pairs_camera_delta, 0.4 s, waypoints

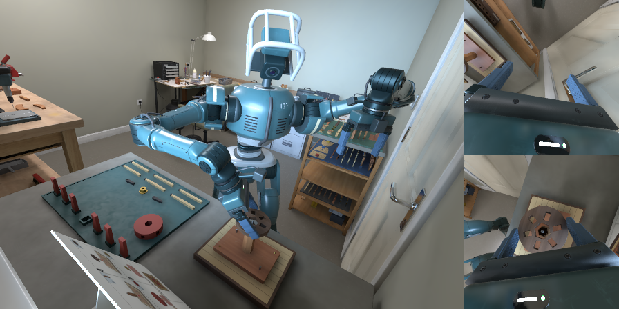R 59 175 581, 48 80 36, -8 46 -89, 93. L 389 -11 665, -10 88 46, 99 4 15, 110. Base. Camera 575, 10 -88 -46

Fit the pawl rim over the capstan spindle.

R: position x=-1 y=+5 z=+2 grip=-10
